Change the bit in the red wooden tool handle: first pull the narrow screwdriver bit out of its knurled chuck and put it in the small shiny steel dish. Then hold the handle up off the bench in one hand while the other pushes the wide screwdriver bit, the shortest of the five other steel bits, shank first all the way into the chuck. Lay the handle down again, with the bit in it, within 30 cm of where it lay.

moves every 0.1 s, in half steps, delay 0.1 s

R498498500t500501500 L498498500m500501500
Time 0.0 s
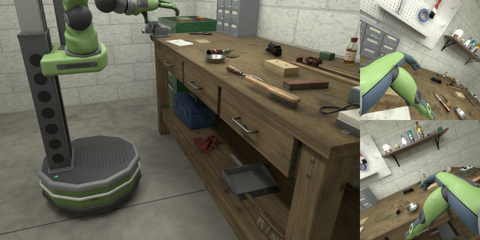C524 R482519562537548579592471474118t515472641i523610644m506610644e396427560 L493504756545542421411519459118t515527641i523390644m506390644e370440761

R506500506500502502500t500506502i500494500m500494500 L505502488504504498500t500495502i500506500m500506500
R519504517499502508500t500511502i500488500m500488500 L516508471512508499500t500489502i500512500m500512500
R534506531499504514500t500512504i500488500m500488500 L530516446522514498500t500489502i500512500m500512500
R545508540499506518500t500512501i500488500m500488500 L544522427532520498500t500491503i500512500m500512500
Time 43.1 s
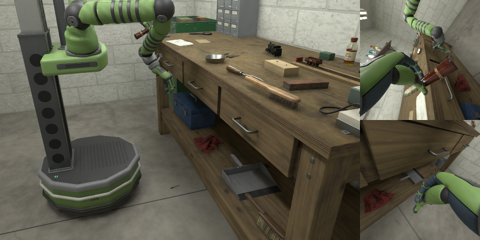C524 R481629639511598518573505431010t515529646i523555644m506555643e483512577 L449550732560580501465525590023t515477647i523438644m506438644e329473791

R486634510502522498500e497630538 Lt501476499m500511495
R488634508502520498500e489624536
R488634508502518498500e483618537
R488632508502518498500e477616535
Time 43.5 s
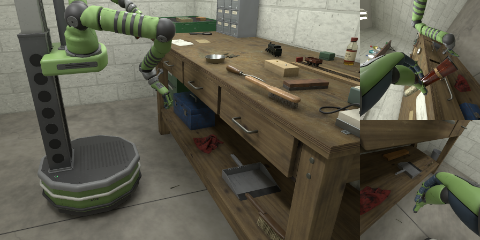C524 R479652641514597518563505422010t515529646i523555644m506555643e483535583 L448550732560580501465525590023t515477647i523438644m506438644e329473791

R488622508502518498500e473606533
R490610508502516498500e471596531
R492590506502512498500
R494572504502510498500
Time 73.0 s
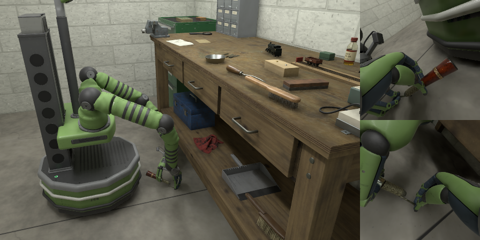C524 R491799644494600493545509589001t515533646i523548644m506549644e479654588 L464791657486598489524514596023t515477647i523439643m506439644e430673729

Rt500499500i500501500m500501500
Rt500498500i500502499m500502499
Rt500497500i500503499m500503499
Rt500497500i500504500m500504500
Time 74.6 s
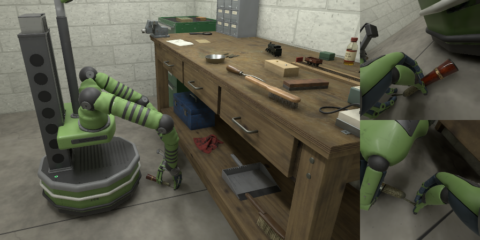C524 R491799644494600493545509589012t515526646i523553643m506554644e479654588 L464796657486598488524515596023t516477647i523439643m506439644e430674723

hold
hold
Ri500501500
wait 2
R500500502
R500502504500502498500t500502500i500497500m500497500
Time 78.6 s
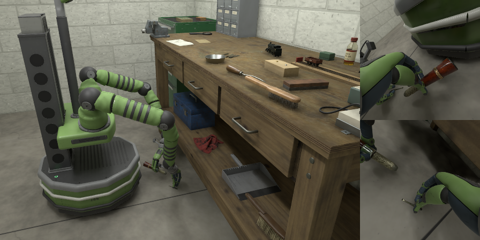C524 R488797646494600494553508585011t515529646i523555644m506555644e480650592 L456784680495600497537505593023t515476647i523439644m506438644e433656745

R496508500 L476482577508512492500
R500510500 L482486561506510494500
R500510500 L489490536
hold
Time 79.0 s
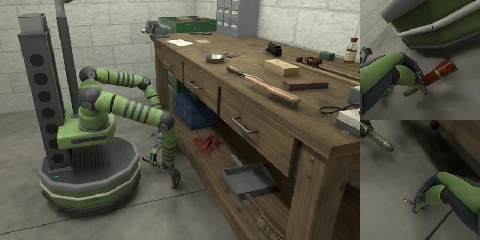C524 R488799646494600494553508584011t515528646i523555644m506555644e480652593 L452782694500600501544499590023t515476647i523439644m506438644e431649754

R500504500 L498498504
hold
Rt500505500i500495500m500495500
Rm500495500
Rm500495500
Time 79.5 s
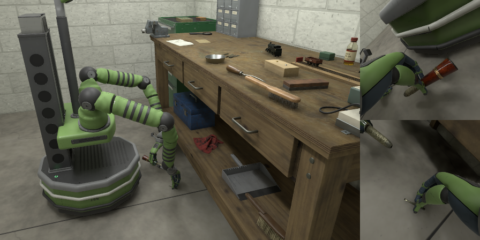C524 R488799646494600495553508584010t515528646i523554644m506554644e479653593 L452782695500600501545499589023t515476647i523439644m506438644e431648755

R498502498t500504500i500495500m500494500
Rt500504499i500495500m500495500
Ri500494500m500495500
Rt500501500i500498499m500499499
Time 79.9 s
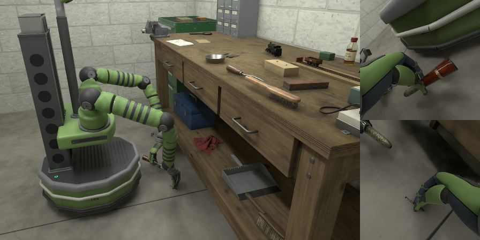C524 R488799646495600495553507584001t515533646i523549644m506547644e479653593 L452782695500600502545499589023t515476647i523439644m506438644e431648755

Rt500502500 Lt501477499m500509497
Ri499499498
hold
Ri499499499
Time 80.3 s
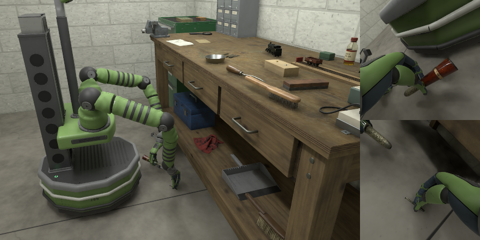C524 R488799646494600495553508584000t515533646i523548644m507547644e479653593 L452782695500600502545499589022t514476648i523439644m506438644e431648755

hold
hold
R498500498500510500500
R498500498500520500500 Lt503478498m499511495
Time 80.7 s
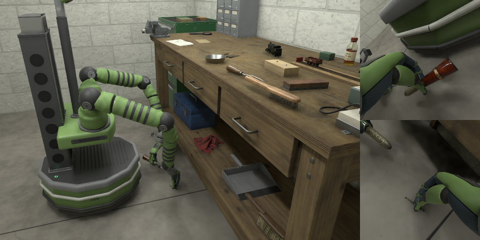C524 R488799646494600494553508584000t515533646i523548643m507547644e479653593 L452782695500600502545499589022t514476648i523439644m506438645e431648755

R498500498500532500500
R498502498500540500500
R496502498500546500500i500500501
R496502496498548500500
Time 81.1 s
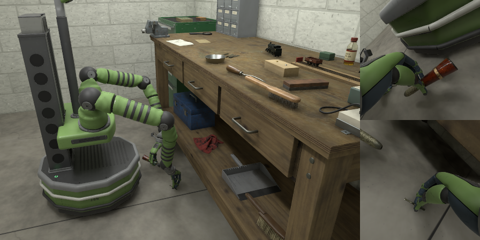C524 R488799646493600496568507573000t515533646i522547643m507548644e480652596 L452782695500600502545499589023t515477647i523439644m505438644e431648755

R494502496498548500500
R494502496498550500500
R494502496500550500500
R494502496500550500500
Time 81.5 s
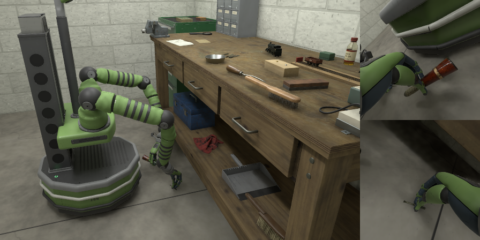C524 R487799646493600497585508552000t515533646i523548644m507548644e479653600 L452782695500600502545499589023t515477647i523439644m505438644e431648755

R494502496500550500500
R494502496500550500500t501502500i500499499
R492502496500550500500
R492502496500548500500e492520502
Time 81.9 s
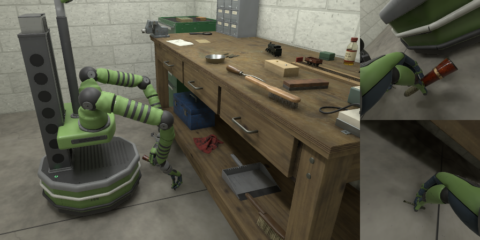C524 R487799646492600500596507525000t515533646i523547643m507548644e479654602 L452782695500600502545499589023t515477647i523439644m505438644e431648755

R492502496498550502500e492520500
R494502498500550502500t500502500
R494502498500550502500
R494502498500548500500
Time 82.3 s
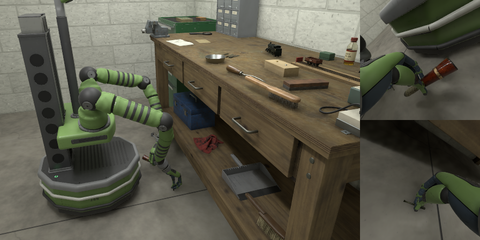C524 R487799645492600502600508497000t515533646i523547643m507548644e478657602 L452782695500600501545499589023t515477647i523439644m505438644e431648755

R492502498500550500500
R492502496498550500500
R492502498500550500500
R494502498500550500500
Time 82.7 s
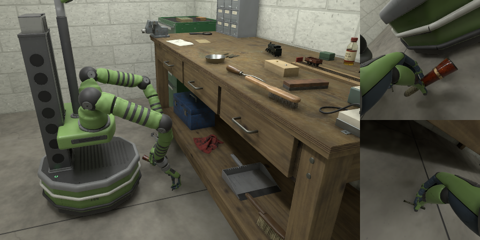C524 R486799645493600504595507469000t515533646i523547643m507548644e476660602 L452782695500600501545499589023t515477647i523439644m505438644e431648755

R494502498500550500500
R494502498500550502500e488528494
R492502498500550502500
R492502498500548502500
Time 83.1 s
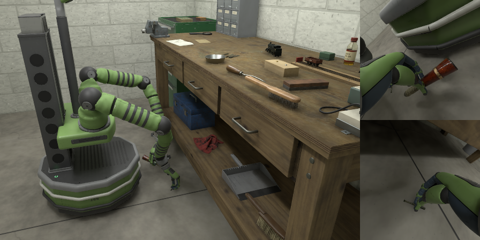C524 R486799645495600506583508444000t515533646i523547643m507548644e475663602 L452782695500600501545499589023t515477647i523439644m505438644e431648755

R492502498500548500500
R492502498500548500500
R494502498500550500500
R494502500500550500500
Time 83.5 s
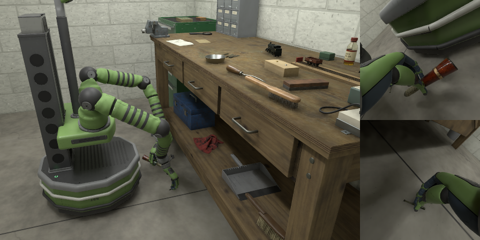C524 R485799645497600507564508423000t515533646i523547643m507548644e473667602 L452782695500600502545499589023t515477647i523439644m505438644e431648755

R494502500500550500500
R492502500500550500500e484530496
R492502500500550502500
R494502500500550502500
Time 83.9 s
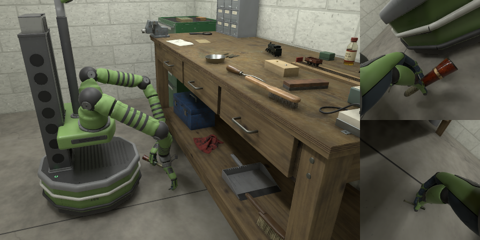C524 R485799644499600508540507408000t515533646i523547643m507548644e471670602 L452782695500600501545499589023t515477647i523439644m505438644e431648755

R494502500500550500500
R494502498500550500500
R494502500500550500500
R492502500502550500500e494506512
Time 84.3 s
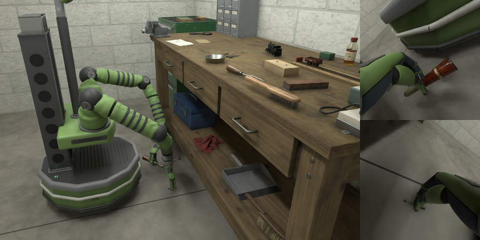C524 R484799644501600507512507401000t515533646i523547643m507548644e469674601 L452782695500600501545499589023t515477647i523439644m505438644e431648755

R494502500502548500500
R494502500502548500500
R496502500500544500500e494506510
R496502502500540500500e498500514
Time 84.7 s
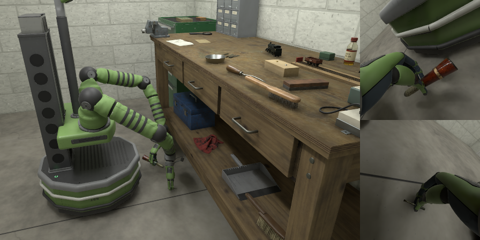C524 R484799644503600508484508402000t515533646i523547643m507548644e468675602 L452782695500600501545499589023t515477647i523439644m505438644e431648755

R496502502500532500500
R496502500500526500500
R496502500500516500500
hold
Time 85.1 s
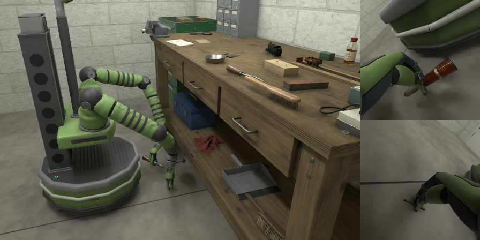C524 R484799644504600507467508406000t515533646i523547643m507548644e468675603 L452782695500600501545499589023t515477647i523439644m505438644e431648755

hold
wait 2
R504502502500506500500
R508502502500512500500
R512502504500516500500
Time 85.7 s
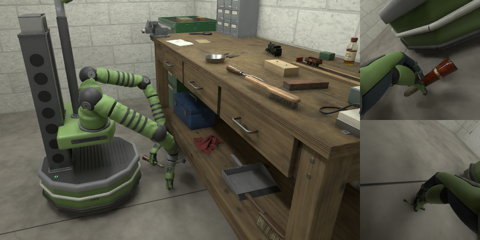C524 R484799644505600506464508407000t515532646i523547643m507548644e468675603 L452782695500600501545499589023t515477647i523439644m505438644e431648755

R514502502502514500500
R512502502502510500500t500501500m500499500
Rt500499500i500501500m500501500
Rt501498500i500502500
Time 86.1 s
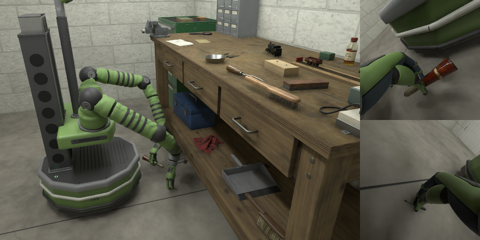C524 R485799644505600506457508410000t514533646i523547643m507548644e467676604 L452782695500600501545499589023t515477647i523439644m505438644e431648755

R502500500t501497500i500503500m500502500
Rt501496500i500503500m500503500
Rt501494500i500504500m500504500
Rt501493500m500504500
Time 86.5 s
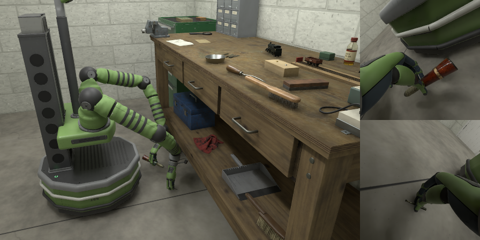C524 R486799644505600507456508410003t514532646i523550643m507550643e467676604 L452782695500600501545499589023t515477647i523439644m505438644e431648755

hold
Rt500494500m500501500 Lt504477499
Rt500494500
hold
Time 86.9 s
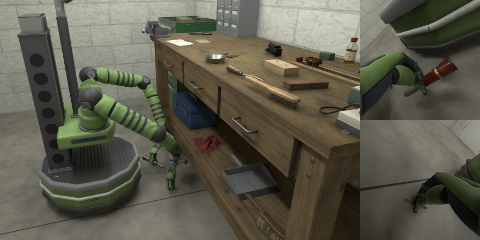C524 R486799644505600507456508410010t515528646i522552643m507553643e467676604 L452782695500600501545499589023t515477647i523439644m505438644e431648755

hold
hold
R500494500t500501500i501502501m500501501
R502488500t500503500i501500500m499500500 L500498498
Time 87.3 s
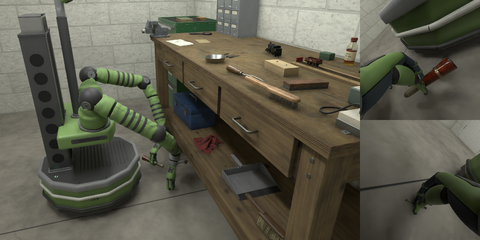C524 R486799644505600507456508410013t515525646i522552643m507553643e467676604 L452782695500600501545499589023t516477647i523438644m505439644e431648755

R506478498502500496500t500504500 L505506482t501477499m500509496
R514474494506500492500t500504500i499498499m500498499 L515514464500498498500
R524478489512500484500t500503500 L524526437500496498500
R536486485517500477500t500504500i500497501m500496501 L532534421500494500500
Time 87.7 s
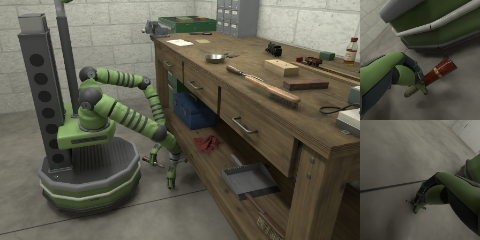C524 R487797644507599508456510411009t515528646i523552643m506553643e469674601 L453783693500600501545499589022t516476648i523438644m506439644e432649753

R538492483519502473500t500504499 L535538405500494500500
R538494483521502473500t500504499i501497501m500496500 L535540399
R534496485517502477500t500504499i500495500m500494499 L527534399500496498500
R528500487515500480500t500501500i500497500m500498500 L515530404
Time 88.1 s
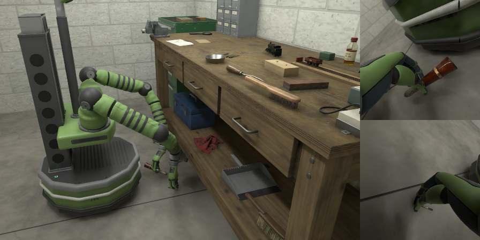C524 R494795642520596518458525413001t515533646i523550644m506549644e472669592 L458789678500600501542499591022t516476648i523438644m506439644e435657740

R522506489510500486500t500504500i499497499m500498500 L505522414
R512512494508500490500t500504500i499498499 L502516424
Ri499498499 L500510442
R502506498 L499506456
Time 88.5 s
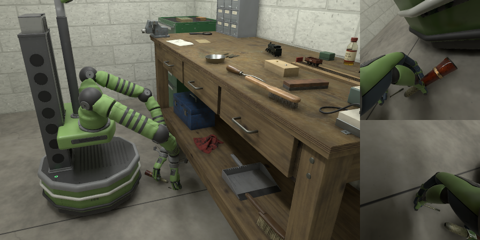C524 R498795641529592524461535415000t515535646i523547644m506546644e472668588 L460794663500600502541498591022t516476648i523438644m506439644e436663727

Rm500499499 L499504474
hold
hold
Lt501478498i498516494
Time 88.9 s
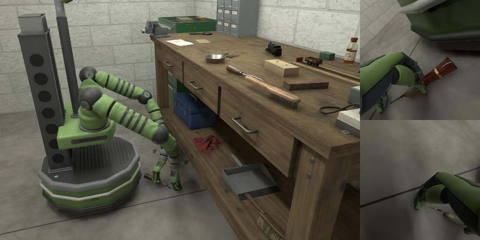C524 R498796640530592525461536415000t515536646i523547644m506546643e472669587 L460795657500600502541498591022t516476648i523438644m506439644e436665723

hold
hold
R492500498 L494498494500496500500
R484502496 L488498488500494500500
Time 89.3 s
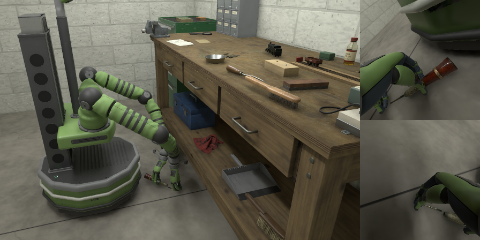C524 R498796640530592525461536415000t515536646i523547644m506546643e472669587 L460795657500600502541498591023t515477647i523439644m506439644e436665723

R484506496 L488498488500494500500
R490508498
R496508500
R500506500
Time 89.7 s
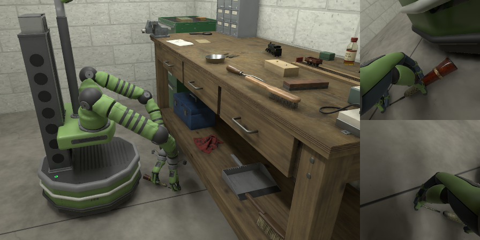C524 R496798640530592525461536415000t515536646i523547644m506546643e472670587 L458795655500600502538498592023t515477647i523439644m506439644e436665723

R502504500
R502502500
Rm500499500
hold
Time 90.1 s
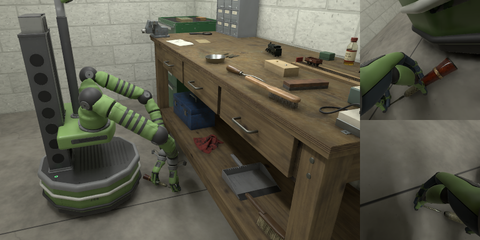C524 R496799640530592525461536415000t515536646i523547644m506546643e471670587 L458795655500600502538498592023t515477647i523439644m506439644e436665723

hold
hold
hold
hold
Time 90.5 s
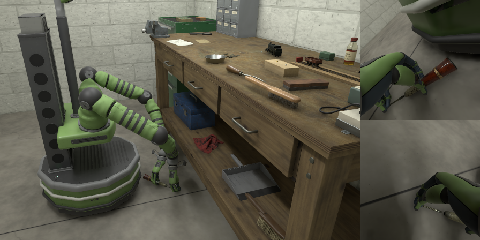C524 R496799640530592525461536415000t515536646i523547644m506546643e471670587 L458795655500600502538498592023t515477647i523439644m506439644e436665723

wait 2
L500498500
R500500500 L502500500
L504502498
L506504498
hold
L502502498
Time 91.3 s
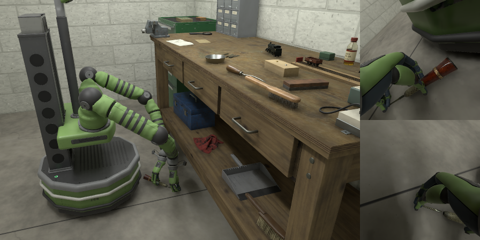C524 R496799640530592525461536415000t515536646i523547644m506545643e471670587 L459796655500600502538498592023t515477647i523439644m506439644e436665722

hold
hold
hold
hold
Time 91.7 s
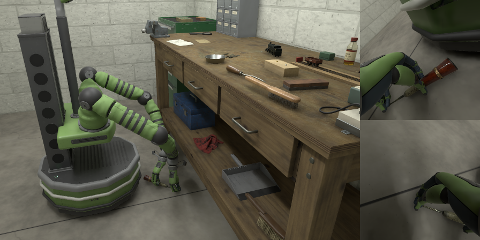C524 R496799640530592525461536415000t515536646i523547644m506545643e471670587 L459796655500600502538498592023t515477647i523439644m506439644e436666722

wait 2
L504498498
L506498498
L510498496
L510498496
L510498496
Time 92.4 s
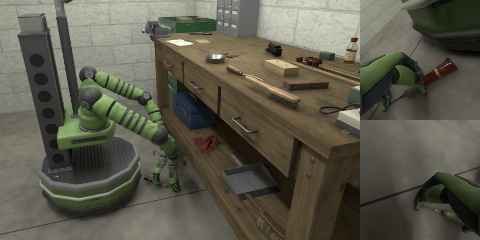C524 R496799640530592525461536415000t515536646i523547644m506545643e471670587 L460797655500600502538498592023t515477647i523439644m506439644e436666721

L510498498
L508496498
hold
hold
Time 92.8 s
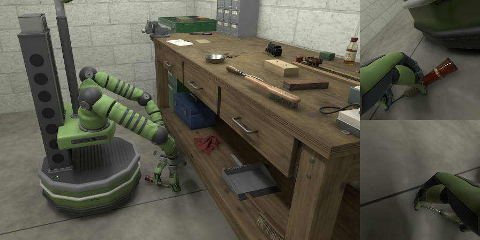C524 R496799640530592525461536415000t515536646i523547644m506545643e471670587 L462796654500600502538499592023t515477647i523439644m506439644e436667720

L500498500
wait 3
L502498500
L506496498
L510496496
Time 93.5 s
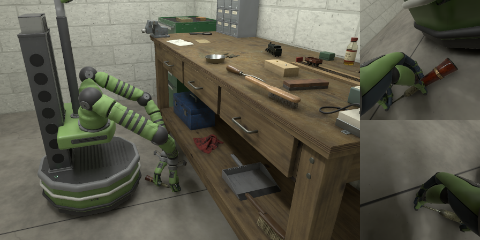C524 R496799640530592525461536415000t515536646i523547644m506545643e471670587 L462796654500600502538498592023t515477647i523439644m506438644e436667720

L512496496
hold
hold
hold
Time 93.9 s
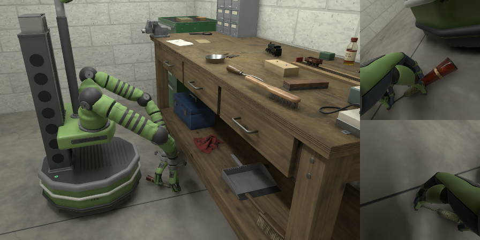C524 R496799640530592525461536415000t515536646i523547644m506545643e471670587 L464796653500600502538498592023t515477647i523439644m506439644e436667718

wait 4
L502496498
hold
R502492500 L504496498
R504482496
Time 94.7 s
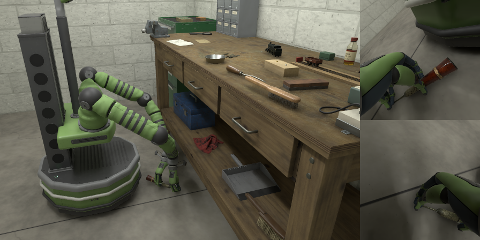C524 R496799640530592525461536415000t515536646i523547644m506545643e471670587 L464796653500600502538498592023t515477647i523439644m506439644e436667718

R509474480t500501500i500500499m500502500
R513470458t500496500i500504500m500506500
R512462438500494498500t500492500i500507500m500508500 L500494500498500496500
R508452424502490496500e512450420 L500488500496500490500
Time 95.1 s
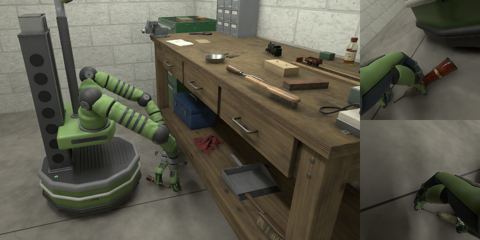C524 R498795636530592525461536415000t515534646i523549643m506549643e472668584 L464796653500600502538498592023t515477647i523439644m506439644e436667718

R498440420504480492500i500504500e511438410 L498478500493500482500
R488432422504474490500t500497500e509430406 L498468502491500474500
R480428427504468488500e505424410 L496456502487500466500
R476426429504466488500 L492444504485500462500
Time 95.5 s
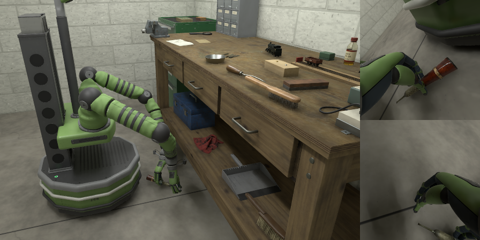C524 R497785623531590530473539412010t515529646i523554644m506554643e475658570 L465793653511599498538498593023t515477647i523439644m506438644e436664723

R474426429506466488500 L488426504483500458500
R474426431506466488500 L488414504483500458500
R476430435506466488500 L486404504483500460500
R478434441504468490500e482430428 L486400504485500462500
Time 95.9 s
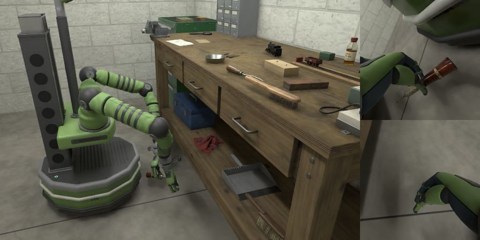C524 R493773612531587539494543410010t515529646i523554644m506554643e474644556 L464781653534594489537498593023t515477647i523439644m506438644e436656737

R483446450504474492500 L486402504487500468500
R487456460504480494500 L488410504491500474500
R491472476 L492430504494500484500
R496486488502494496500 L494450502496500490500
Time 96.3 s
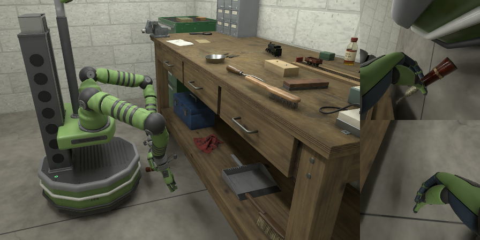C524 R490764604528584545510545411010t515529646i523554644m506554643e471633545 L463764653550585483537498593023t515477647i523439644m506438644e436645747

R498496498500498498500 L496472502
hold
R500498500
L500498500
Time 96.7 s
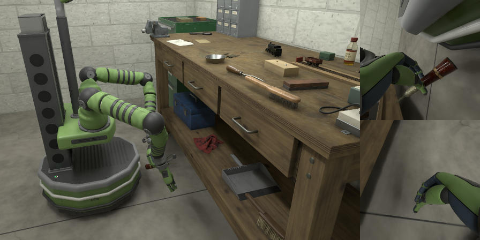C524 R490763603529584546512545411010t515529646i523554644m506554643e470632543 L463760654552583481537498593023t515477647i523439644m506438644e436640750

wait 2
R500496500 L500496500
R500492500e500494500 L500492500e498498502
R500484500e500488500 L500484500e498490502
R500476500e500478500 L498476500e498482502
R500468500e500470500 L498468500e498472502
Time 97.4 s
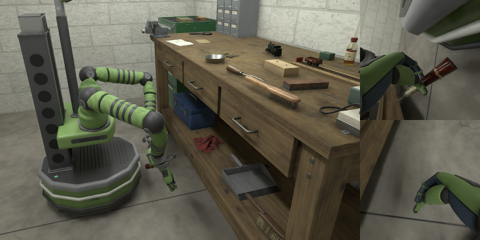C524 R490762603529584546511545411010t515529646i523554644m506554643e470631543 L463758654552583481537498593023t515477647i523439644m506438644e436640750

R498460500e500462502 L498460500e498464502
R498452500e500454502 L500452500e498456502
R498446500e500448502 L500444500e500448500
R500438500e500442500 L500438500e500440500
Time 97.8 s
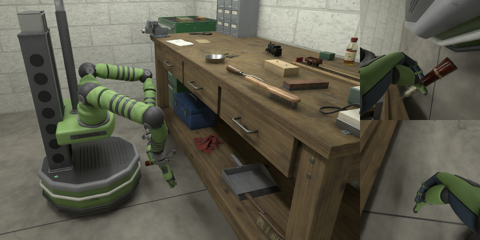C524 R490755603529584546511545411010t515529646i523554644m506554643e470625543 L463752654552583481537498593023t515477647i523439644m506438644e436634750

R500430500e500434500 L500430500e502432500
R500428500e500432500 L500430500e502432502
R500432500e502436500 L500432500e500436502
R500440500e500442502 L498438500e500442502
